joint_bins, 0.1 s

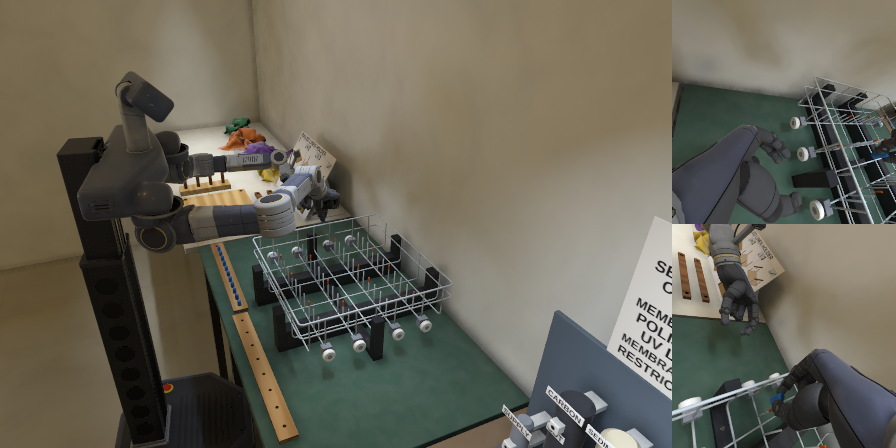R joints 16 100 -96 77 92 -46 13, 563 73 229, 5 7 -100, 63 77 8, 0, tips 15 37 124, 17 58 126, 7 45 63, -10 43 56, -22 42 51. L joints 69 70 -83 76 113 -62 32, 537 252 171, -16 -87 -47, -90 -6 43, 46, tips 14 -16 124, 23 -77 125, 6 -78 125, -10 -40 66, -22 -39 59. Torso joints 575. Base. Camera 264 -1349 986, 21 85 -48, 97 -23 0

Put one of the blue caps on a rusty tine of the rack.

128 126 126 116 127 128 129 0 128 128 128 128 128 128 128 128 128 128 128 128 128 128 128 128 128 128 128 128 128 128 123 128 128 128 128 128 128 128 128 128 128 128 128 128 128 128 128 128 128 128
